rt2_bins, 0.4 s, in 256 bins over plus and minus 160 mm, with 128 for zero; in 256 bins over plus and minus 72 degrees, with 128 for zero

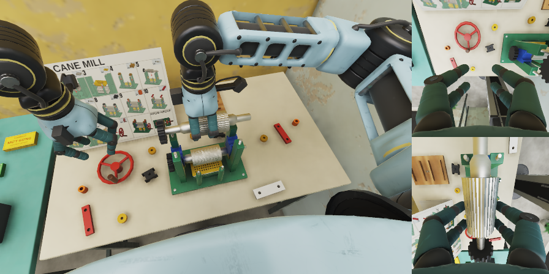R 371 -62 267, 0 -1 -100, -100 3 0, 45, tips 19 -30 130, 19 31 131, -19 31 130, -19 -30 130. L 362 171 275, -1 0 -100, -2 -100 0, 38, tips 18 27 131, 19 -27 131, -19 -27 131, -19 27 131. Base. Camera 120 -13 650, 48 -12 -87, -23 -97 0

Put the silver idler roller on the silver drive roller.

0 127 128 118 128 128 128 187 128 128 128 128 128 128 128 128 128 128 128 128 128 127 128 128 128 128 169 128 128 128 128 128 128 128 128 128 128 128 128 128 128 128
